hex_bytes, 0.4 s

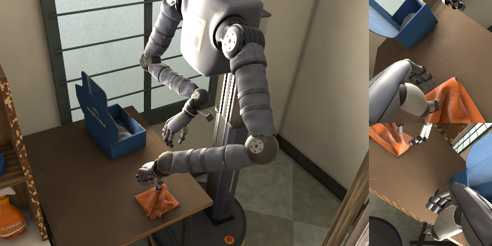R 32 1027 1191, -3 100 2, -85 -2 -53, 26, tips 15 26 124, 21 67 125, 4 68 125, -12 67 122, -28 70 109. L -43 1036 955, -1 100 -5, 56 -4 -83, 30, tips 15 -24 125, 21 -69 125, 4 -69 125, -13 -70 122, -27 -72 109. Base. Camera 1086, 4 61 79, 100 -7 0

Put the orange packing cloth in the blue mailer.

800800800800800800BA58008008008008008008008008008008008008008008007EE7D195E8037FD837AFE800800800800800800800800800800800800800800800800800800
